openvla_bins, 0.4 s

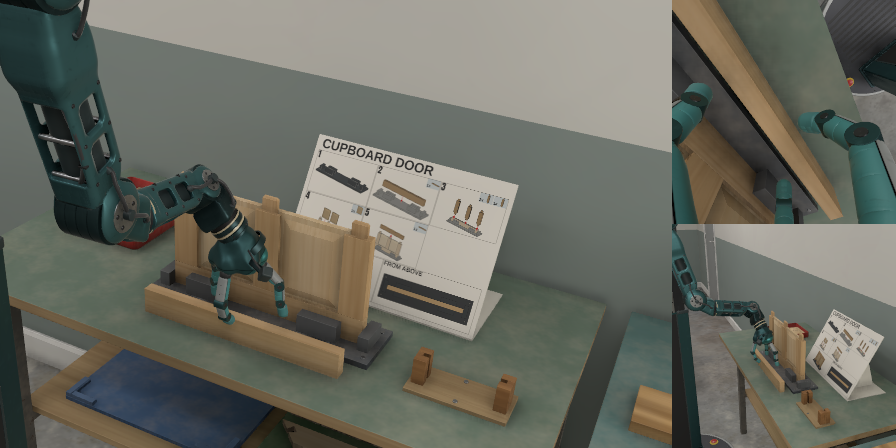R -173 150 1491, -7 89 46, -99 -2 -11, 104, tips 0 -80 152, 21 12 152, -66 38 153. Base. Camera 905, 7 -89 -46

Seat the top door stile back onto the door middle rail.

126 150 139 128 128 128 178 128 128 128 128 128 128 128 128 128 128 128 128
